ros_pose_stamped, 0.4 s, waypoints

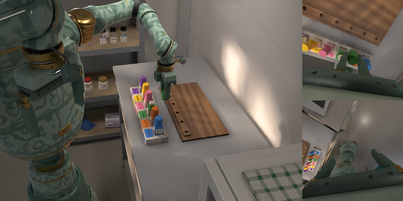R 408 -202 500, 0 0 -100, 0 -100 0, 110. L 312 408 157, 1 -1 -100, 80 -60 1, 29. Base. Camera 822 -502 879, -44 68 -59, 84 54 0
right_pose: {position: {x: 0.4081, y: -0.2021, z: 0.4997}, orientation: {x: -1.000, y: 0.000, z: 0.001, w: 0.000}}
right_gripper: {position: 0.1100}
left_pose: {position: {x: 0.3115, y: 0.4076, z: 0.1573}, orientation: {x: 0.894, y: 0.448, z: 0.003, w: 0.005}}
left_gripper: {position: 0.0292}
base: {forward: 0.0000, left: 0.0000, turn_left: 0.000}

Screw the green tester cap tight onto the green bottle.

right_pose: {position: {x: 0.4082, y: -0.2021, z: 0.4997}, orientation: {x: -1.000, y: 0.000, z: 0.001, w: 0.000}}
left_pose: {position: {x: 0.2527, y: 0.3985, z: 0.1343}, orientation: {x: 0.742, y: 0.670, z: -0.003, w: 0.005}}
left_gripper: {position: 0.0233}
